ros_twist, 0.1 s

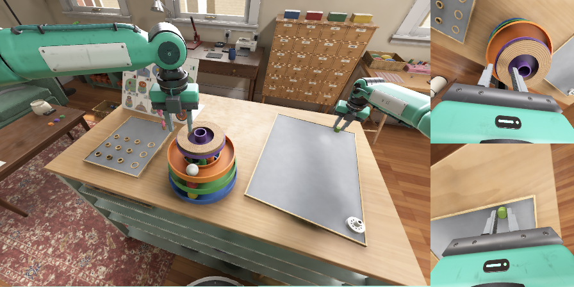R 757 -570 36, 13 -5 -99, -50 -87 -2, 23. L 522 97 235, 0 1 -100, 1 -100 -1, 42. Base. Camera 137 -2 559, 70 0 -71, 0 -100 0

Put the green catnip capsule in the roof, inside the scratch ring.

right_twist: {linear: {x: -0.022, y: 0.052, z: 0.130}, angular: {x: -0.03, y: 0.01, z: 0.05}}
right_gripper: {position: 0.018}
left_twist: {linear: {x: 0.102, y: 0.112, z: -0.005}, angular: {x: -0.06, y: -0.35, z: -0.15}}
left_gripper: {position: 0.042}
cmd_vel: {linear: {x: 0.000, y: 0.000}, angular: {z: 0.00}}
